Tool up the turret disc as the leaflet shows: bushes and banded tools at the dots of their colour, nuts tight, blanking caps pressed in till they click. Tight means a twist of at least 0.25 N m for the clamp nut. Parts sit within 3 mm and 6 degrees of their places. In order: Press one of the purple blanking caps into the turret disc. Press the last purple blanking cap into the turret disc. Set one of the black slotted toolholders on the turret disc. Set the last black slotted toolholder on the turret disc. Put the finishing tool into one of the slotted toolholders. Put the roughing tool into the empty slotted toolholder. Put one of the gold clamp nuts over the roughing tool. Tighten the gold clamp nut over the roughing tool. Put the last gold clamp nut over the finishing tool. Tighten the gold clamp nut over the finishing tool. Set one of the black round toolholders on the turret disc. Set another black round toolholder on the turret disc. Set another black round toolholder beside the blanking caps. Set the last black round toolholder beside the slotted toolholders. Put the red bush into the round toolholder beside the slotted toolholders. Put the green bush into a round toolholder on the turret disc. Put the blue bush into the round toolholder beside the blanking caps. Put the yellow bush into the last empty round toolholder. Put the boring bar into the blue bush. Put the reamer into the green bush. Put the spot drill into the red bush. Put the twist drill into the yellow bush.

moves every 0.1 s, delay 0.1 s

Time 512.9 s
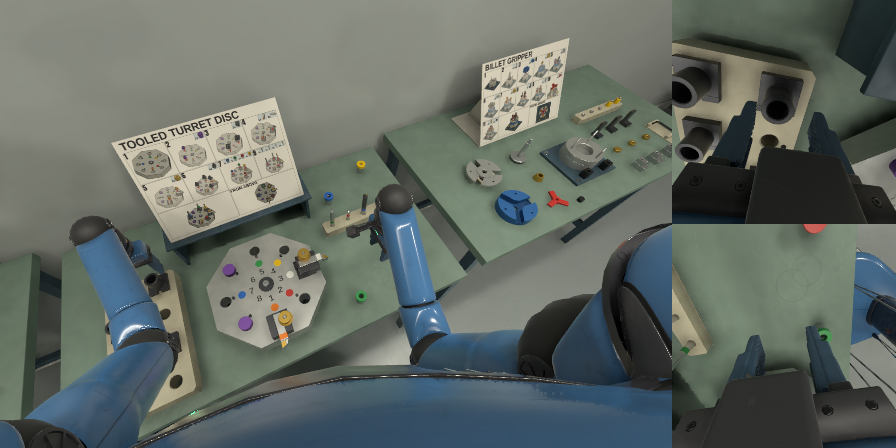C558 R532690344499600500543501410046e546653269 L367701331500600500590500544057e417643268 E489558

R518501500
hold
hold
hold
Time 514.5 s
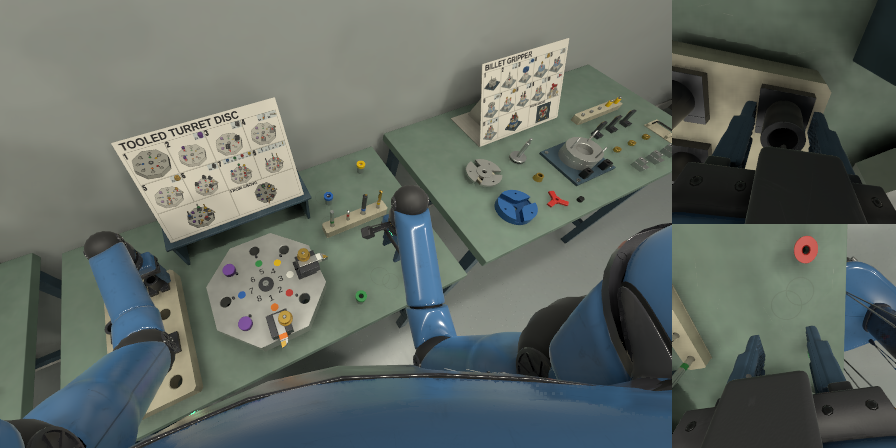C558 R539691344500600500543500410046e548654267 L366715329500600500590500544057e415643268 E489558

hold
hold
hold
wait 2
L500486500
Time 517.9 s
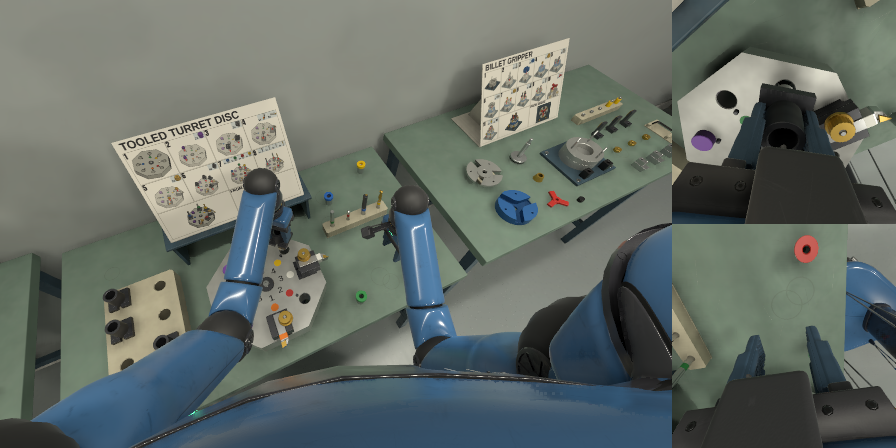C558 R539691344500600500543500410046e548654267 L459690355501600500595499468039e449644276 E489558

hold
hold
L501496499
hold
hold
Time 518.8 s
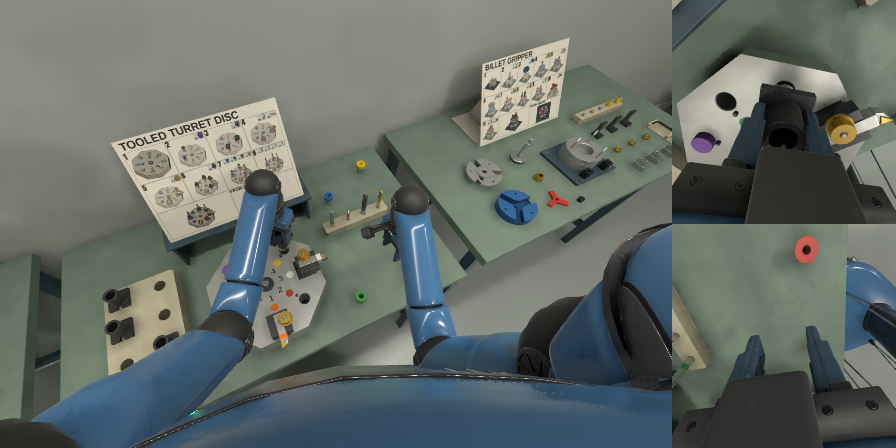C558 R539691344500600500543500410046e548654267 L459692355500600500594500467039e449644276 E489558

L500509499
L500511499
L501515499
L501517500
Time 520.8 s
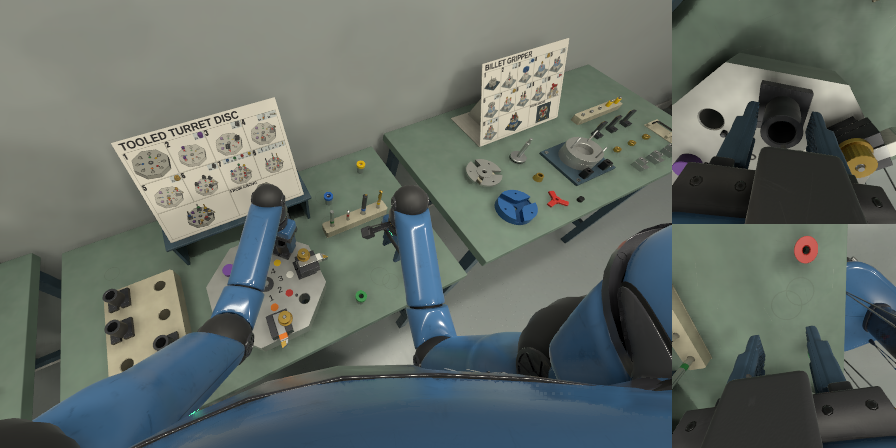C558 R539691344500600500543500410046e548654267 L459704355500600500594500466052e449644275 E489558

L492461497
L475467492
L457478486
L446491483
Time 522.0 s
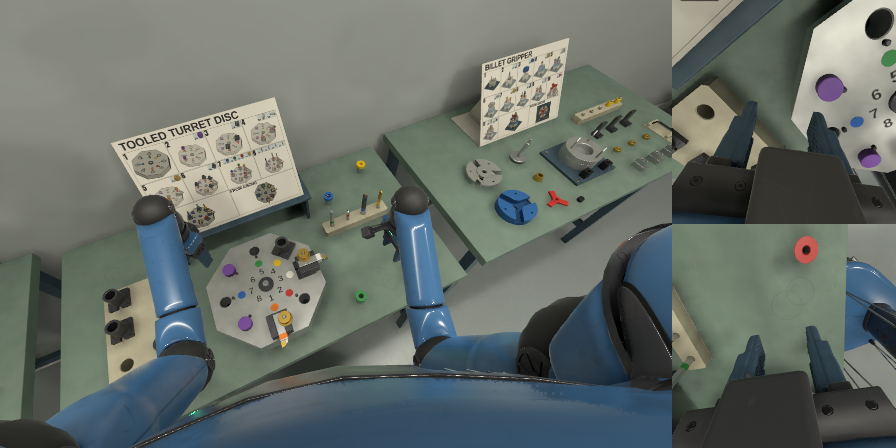C558 R539691344500600500543500410046e548654267 L401692337501600500594499466055e432648264 E489558

L443508483
L444508483
L444508483500500501503
L444508483
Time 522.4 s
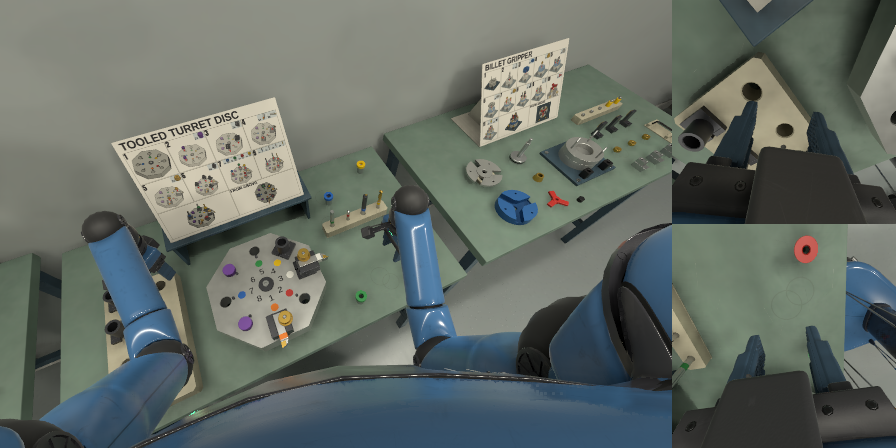C558 R539691344500600500543500410046e548654267 L379695330501600500594499466055e423647264 E489558

L444508482
L445508483
L448508484
L459506487
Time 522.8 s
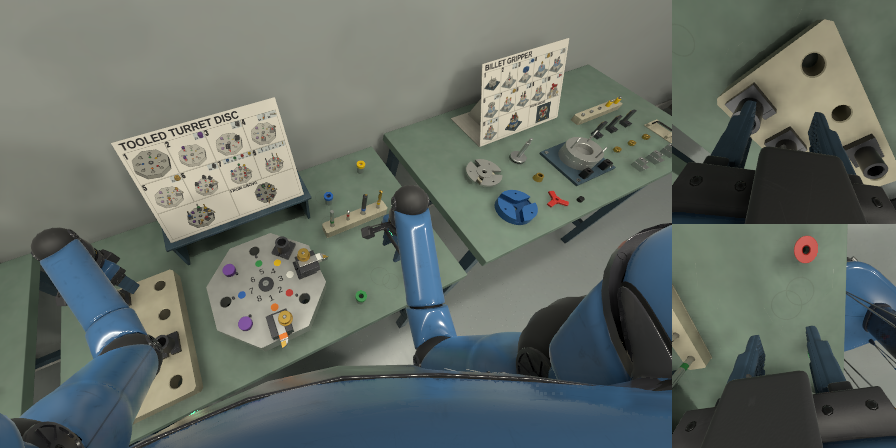C558 R539691344500600500543500410046e548654267 L351699321501600500594499466058e411642266 E489558

L472503492
L486501496
hold
hold
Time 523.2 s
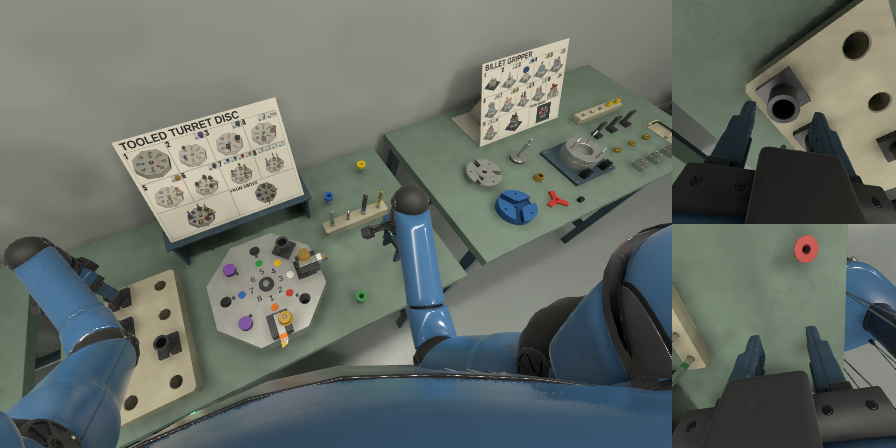C558 R539691344500600500543500410046e548654267 L341701318501600500594499466058e403637267 E489558

hold
hold
hold
L499500501
hold
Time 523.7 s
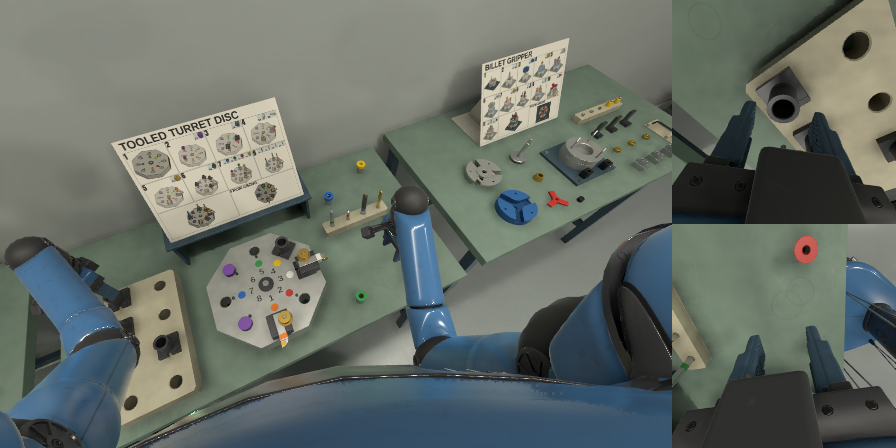C558 R539691344500600500543500410046e548654267 L341701318500600500594500466058e403638267 E489558

L500500501
hold
hold
hold
L500509498
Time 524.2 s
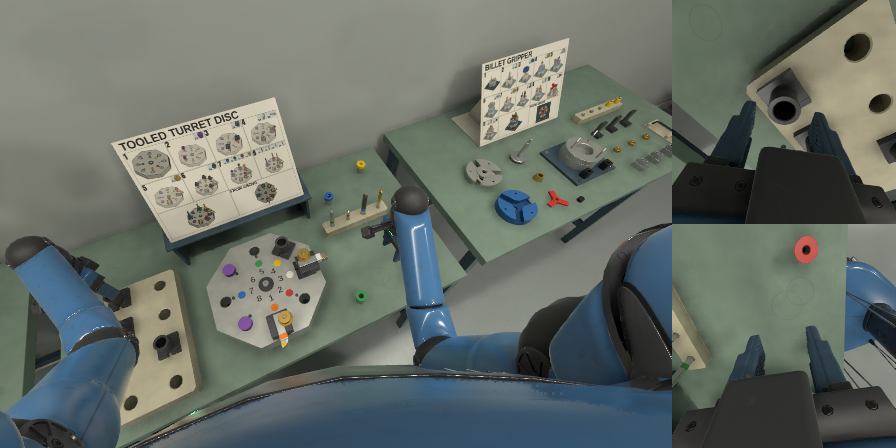C558 R539691344500600500543500410046e548654267 L341701319500600500594500466058e402637268 E489558

L500518497
L501524497
L500524499
L500520500
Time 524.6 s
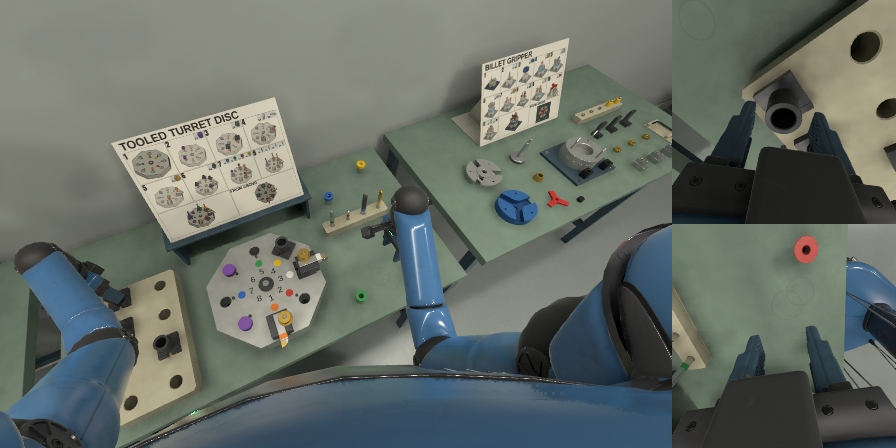C558 R539691344500600500543500410046e548654267 L341708318500600500594500466058e402637268 E489558

L500514500
L501507500
hold
hold
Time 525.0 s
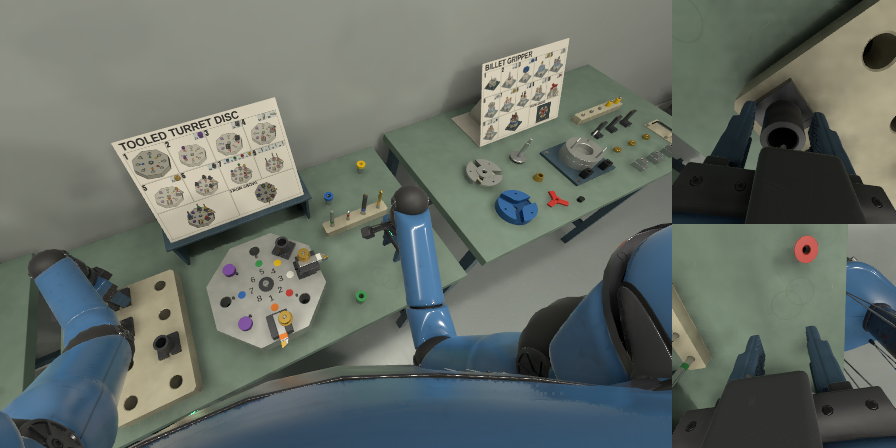C558 R539691344500600500543500410046e548654267 L341715318500600500594500466058e401636268 E489558

L500500499500500500469
hold
hold
hold
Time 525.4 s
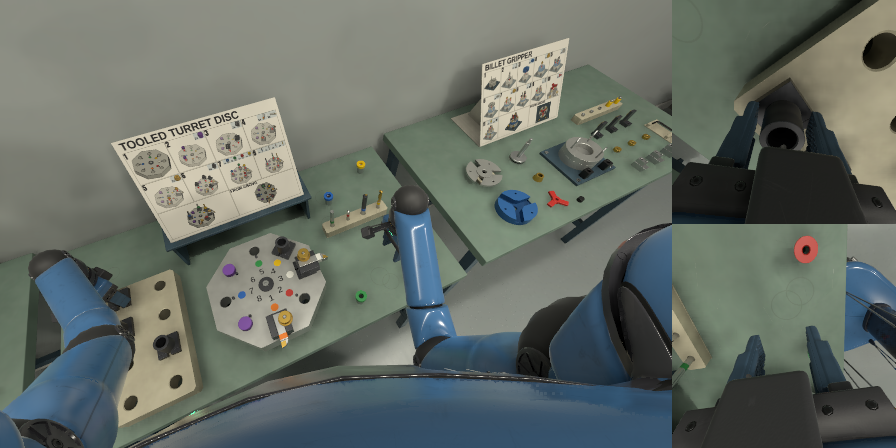C558 R539691344500600500543500410046e548654267 L341715318500600500594500466045e401636269 E489558

hold
hold
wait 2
L500486500
L500472500
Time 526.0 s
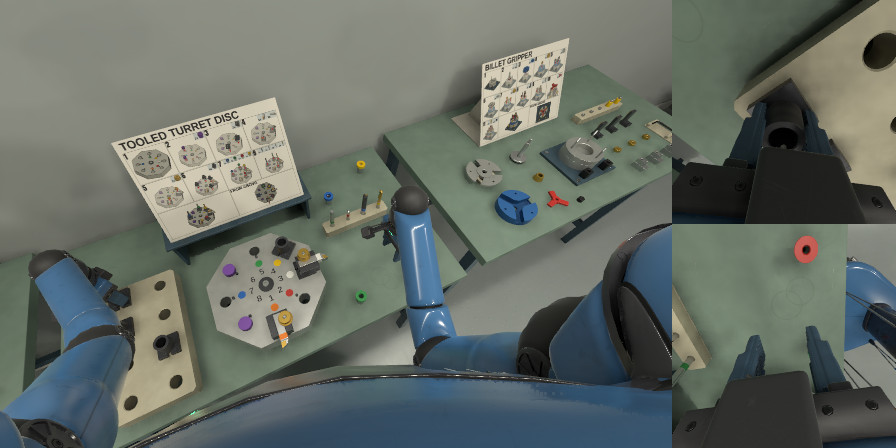C558 R539691344500600500543500410046e548654267 L341714317500600500594500466038e401636268 E489558

L500461501
L503455501
L514455505
L527461510
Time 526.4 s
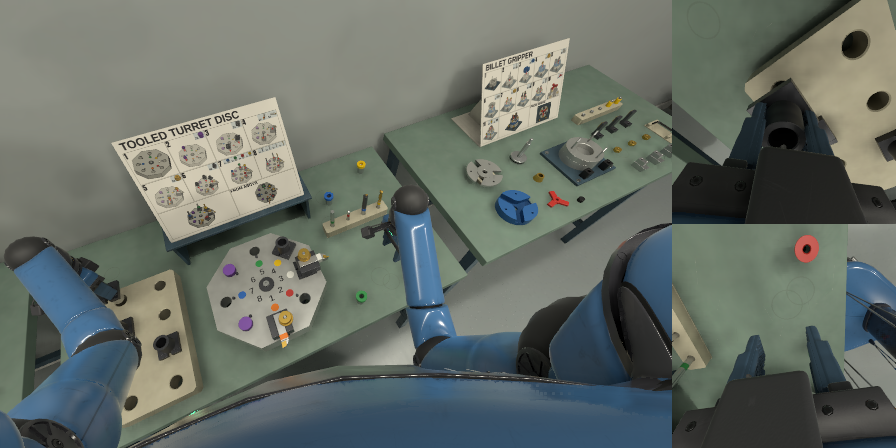C558 R539691344500600500543500410046e548654267 L343698318500600500594500466038e404638267 E489558

L538472515
L544481518
L547489519
L548493518
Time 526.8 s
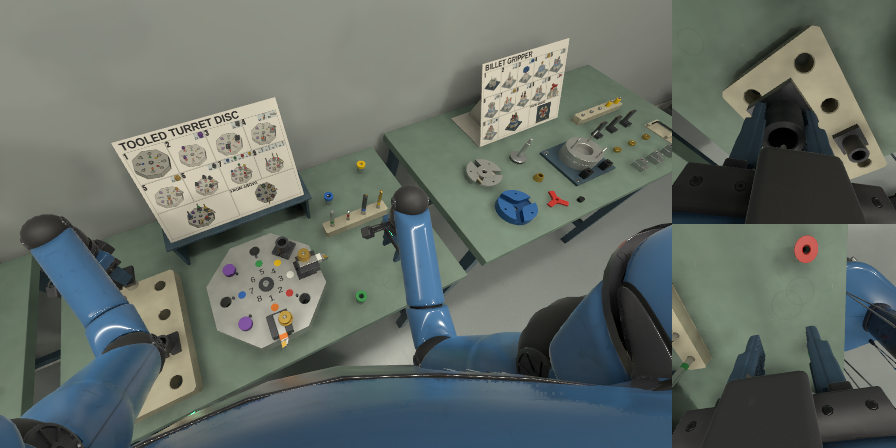C558 R539691344500600500543500410046e548654267 L359688324500600500594500466038e412642266 E489558

L549494518500500500500
L548494518
L548494518
L548494518
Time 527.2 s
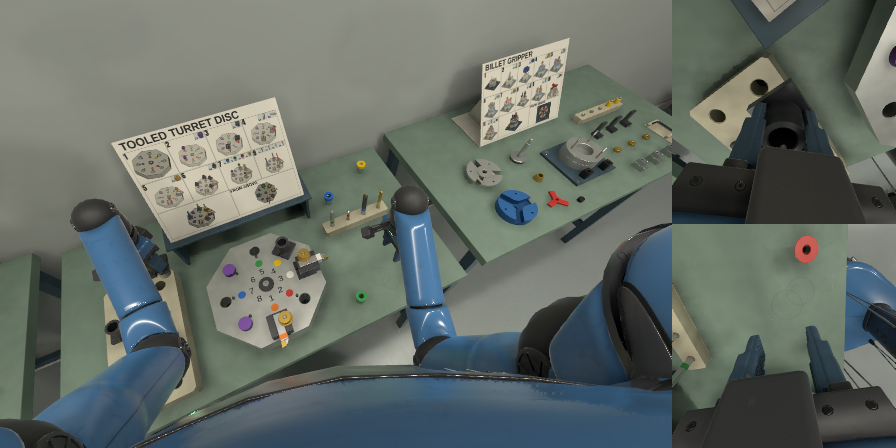C558 R539691344500600500543500410046e548654267 L378687332500600500594500466038e422645267 E489558

L548495518
L548495519
L548494518
L547494518
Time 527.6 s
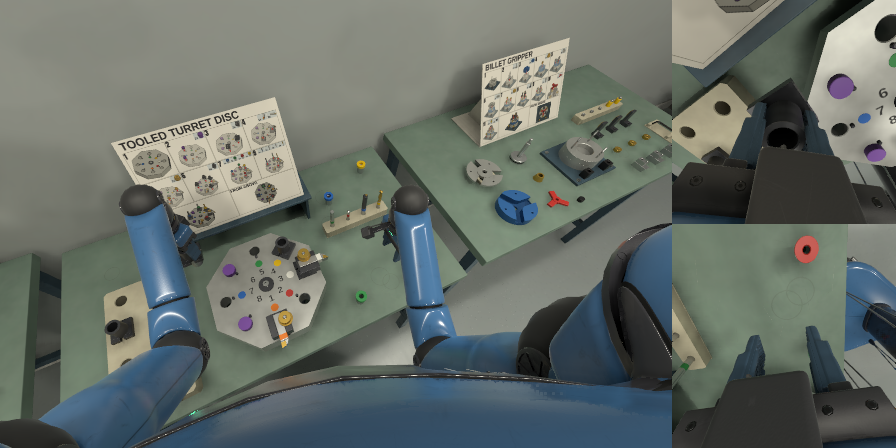C558 R539691344500600500543500410046e548654267 L402686341500600500594500466038e429646268 E489558

L547495518
L548496518
L547498518
L544502516
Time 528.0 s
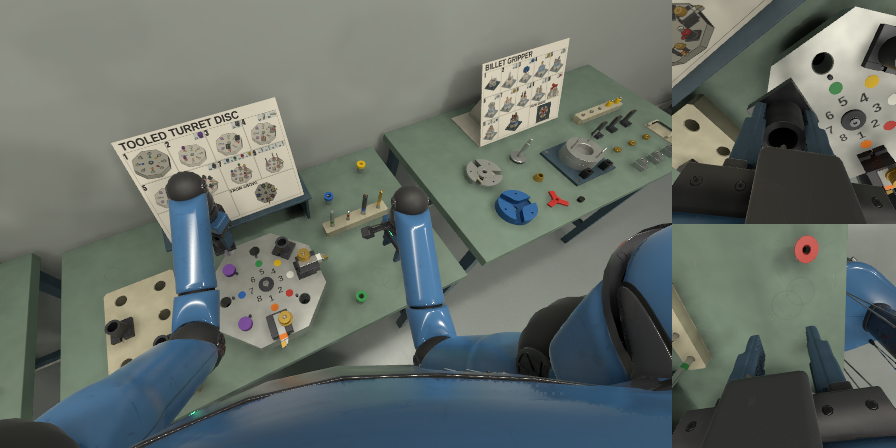C558 R539691344500600500543500410046e548654267 L423685349500600500594500466038e436646272 E489558

L533508512
L520511507
L509507503
hold
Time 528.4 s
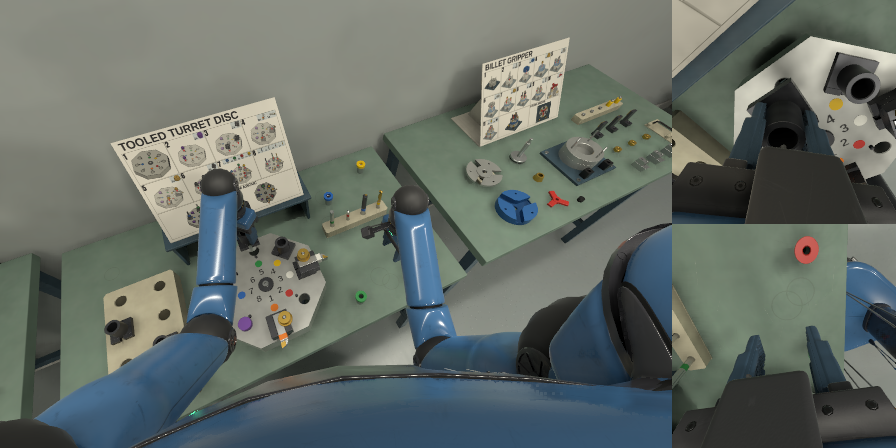C558 R539691344500600500543500410046e548654267 L436690354500600500594500466038e441644275 E489558

hold
hold
L500497499
hold
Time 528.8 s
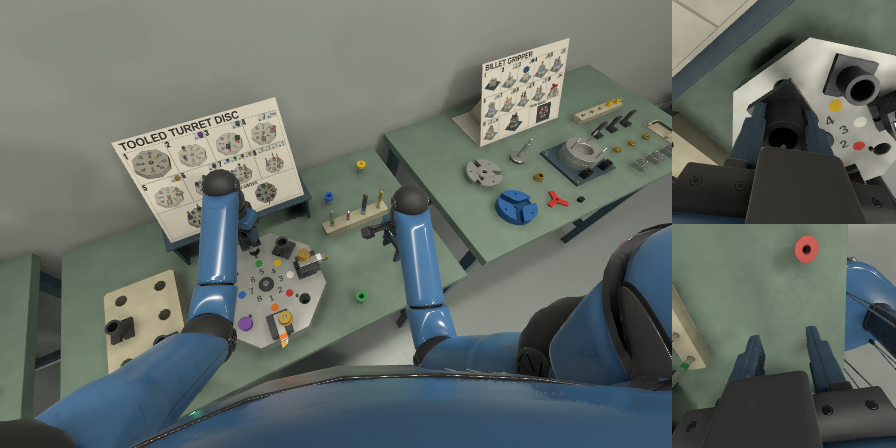C558 R539691344500600500543500410046e548654267 L436690354500600500594500466038e441644275 E489558

hold
L501496498
hold
hold
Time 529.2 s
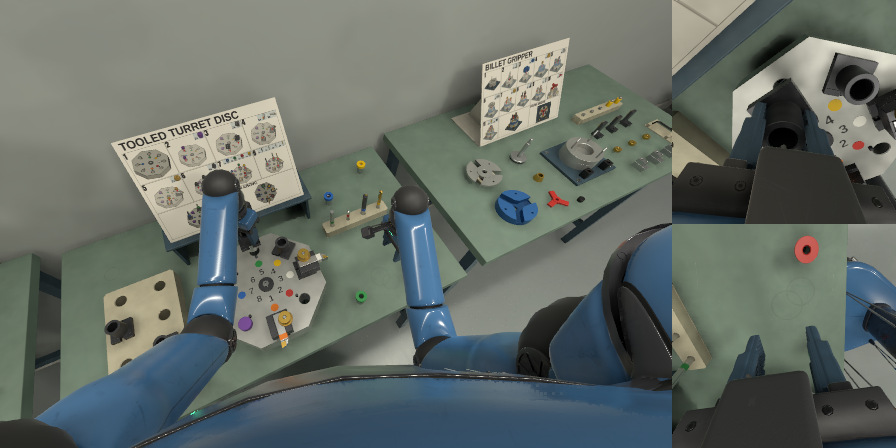C558 R539691344500600500543500410046e548654267 L436690353500600500594500466038e441644275 E489558

hold
L500505499
L500513499
L500513499
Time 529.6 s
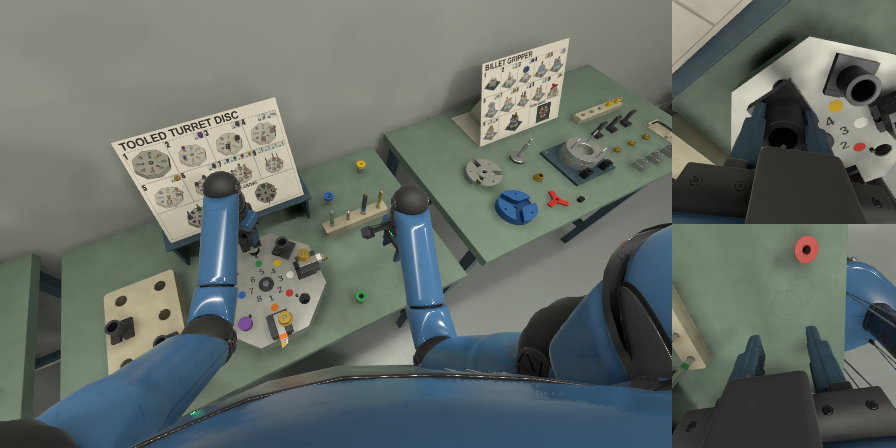C558 R539691344500600500543500410046e548654267 L436692353500600500594500466038e441645274 E489558

L500509499
L500511499
L500515498
L500515499
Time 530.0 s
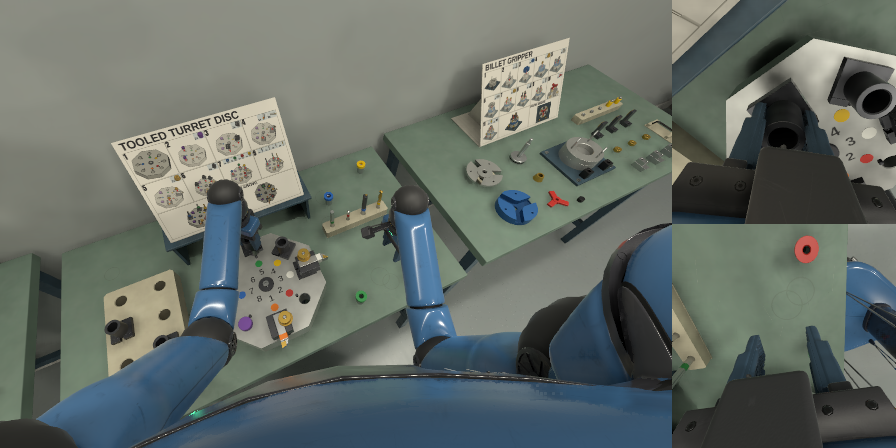C558 R539691344500600500543500410046e548654267 L436698353500600500594500466038e441645274 E489558

L500515499
L500512499
L500508499
L501503499
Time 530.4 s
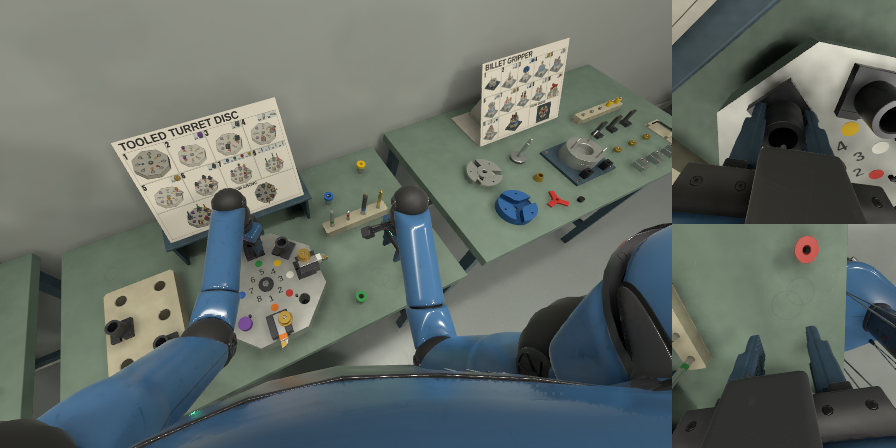C558 R539691344500600500543500410046e548654267 L436706353500600500594500466038e441645273 E489558

hold
hold
hold
L500503499500500500514
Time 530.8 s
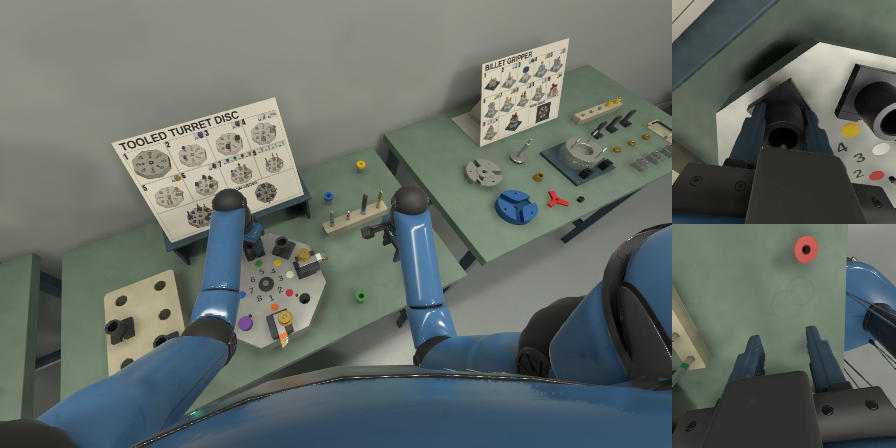C558 R539691344500600500543500410046e548654267 L436706354500600500594500466038e441645274 E489558

L500502499
hold
L500501499
hold
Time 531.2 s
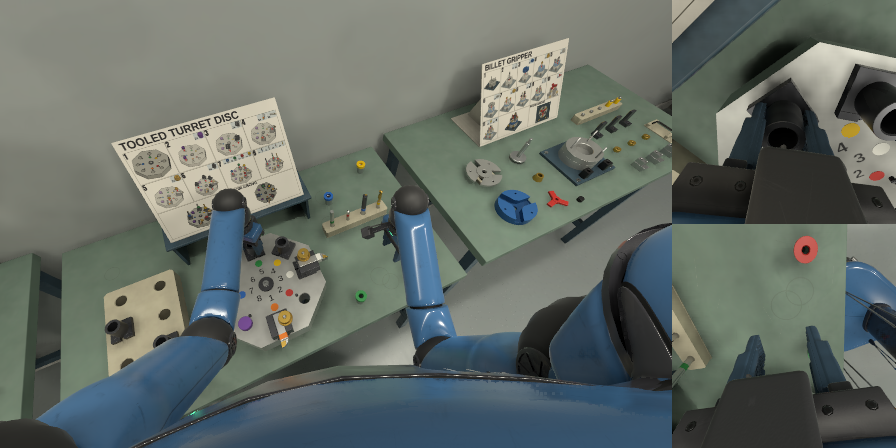C558 R539691344500600500543500410046e548654267 L436706354500600500594500466045e441645274 E489558

L500497499
L500485499
L500472499
L497462498
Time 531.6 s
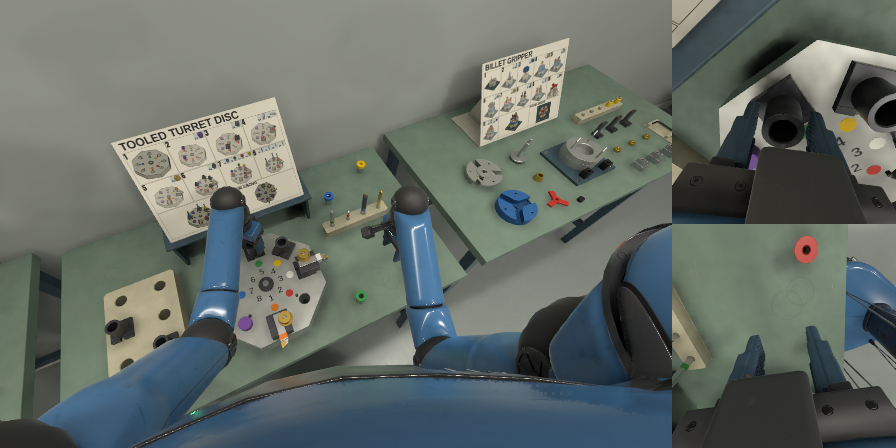C558 R539691344500600500543500410046e548654267 L436702353500600500594500466052e441645273 E489558

L491459494
L474469483
L458482471
L451496466
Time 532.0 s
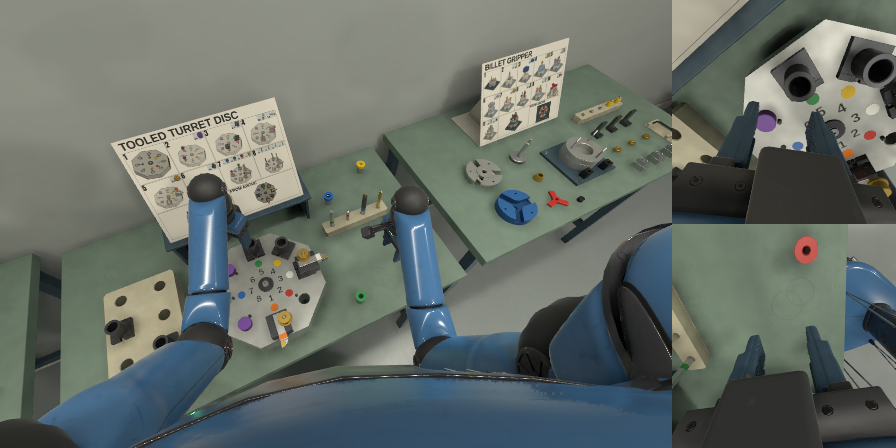C558 R539691344500600500543500410046e547654267 L427687348500600501594500466052e439646272 E489558

L449505465499500500503
L449510464
L449511465
L449511466
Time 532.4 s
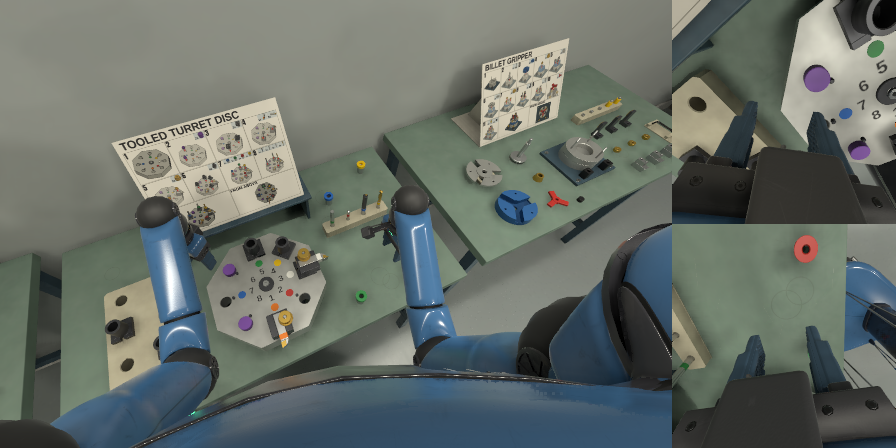C558 R539691344500600500543500410046e548654267 L406689333501600500594499466055e434650262 E489558

L449512465
L449512465
L449511465
L449511465500500501503
